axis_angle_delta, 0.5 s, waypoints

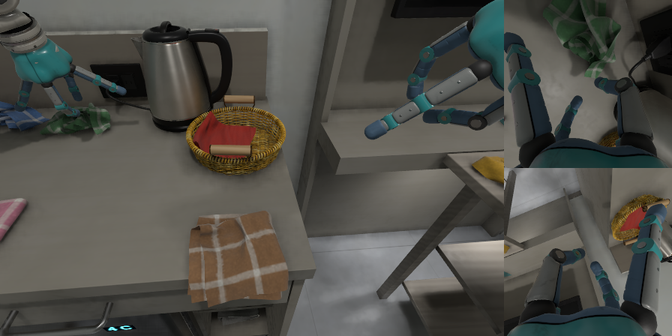R 449 -120 318, 50 30 -82, 55 62 56, 16, tips 0 -15 123, 91 0 113, 0 14 123, -96 0 108. L 527 472 216, 26 8 -96, 85 46 27, 30, tips 0 22 123, 95 0 110, 0 -21 123, -96 0 109. Base. Head 13 41. Camera 159 18 442, 73 16 -66, 22 -98 0

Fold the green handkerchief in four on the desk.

right position: 0.0 0.0 0.0; gripper: 1.6; thumb: 0.0 -0.1 0.0; index: 0.4 0.0 -0.4; middle: 0.0 0.1 0.0; ring: 0.0 0.0 0.0
left position: 3.1 0.6 -4.7; rotation: -0.11 0.86 -0.49 9.1; gripper: 3.0; thumb: 0.0 0.0 0.0; index: 0.2 0.0 -0.2; middle: 0.0 0.0 0.0; ring: 0.0 0.0 0.0
base: 0.0 0.0 0.0
head: 0.1 0.1
